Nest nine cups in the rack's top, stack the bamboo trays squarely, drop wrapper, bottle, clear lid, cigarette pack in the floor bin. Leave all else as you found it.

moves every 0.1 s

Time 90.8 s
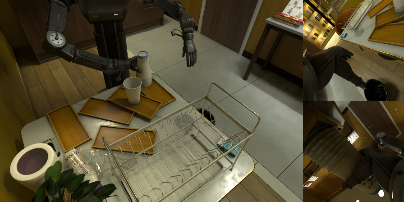C545 R489660476588496452548502588076t511492603i517582604m503580605r489578602l477576591e382615463 L550656487500600500480500598081t513510603i518411604m503411605r489410602l476412586e542621584

R470496516t501495499i500506500m500509500r500509500l500507497
R458494522501500500500t501490496i500512497m500514498r501515498l500514493
R453493521508501501500t501489495i500512495m500515495r501516495l500516490e459495502
R455492512519503502500t501494497e460491502
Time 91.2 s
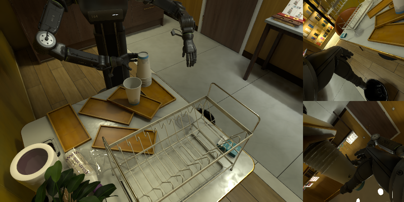C545 R476658482587499451549498587081t512482599i518595601m503595602r490595599l477591583e370615463 L550656487500600500480500598081t513510603i518411604m503411605r489410602l476412586e542621584

R463492501529504503500e462493505
R472493492536505503500
R478494487538506503500
R480494484539506503500l499503497
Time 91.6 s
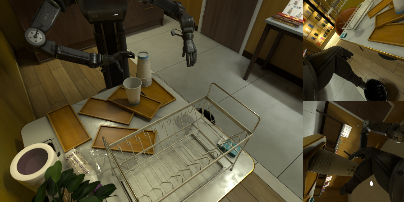C545 R466657480584524450555466576081t513481599i518597600m503598601r490598597l477593582e358612465 L550656487500600500480500598081t513510603i518411604m503411605r489410602l476412586e542621584

R481494484539506502500e484484499
R482494483540506501500e482488502
R482495483540506500500e480492505
R481495482539506499500e480491505
